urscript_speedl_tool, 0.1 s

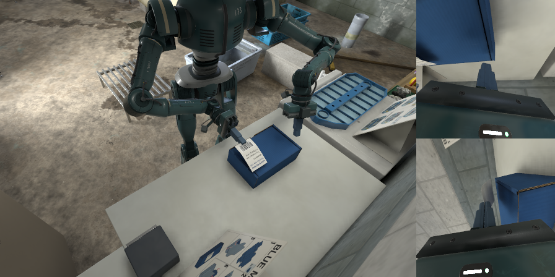R 157 669 548, 57 10 -81, -7 99 8, 0. L 374 660 594, 9 90 -42, 98 -1 19, 0. Base. Camera 802, 3 77 64, 100 -4 0

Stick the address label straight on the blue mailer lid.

speedl(in_tool([-0.199, 0.015, 0.004, 0.00, 0.05, 0.00]), a=5) # right
rq_move(255) # right
speedl(in_tool([0.000, 0.000, 0.000, 0.00, 0.00, 0.00]), a=5) # left
rq_move(255) # left
set_base([0.000, 0.000, 0.00])
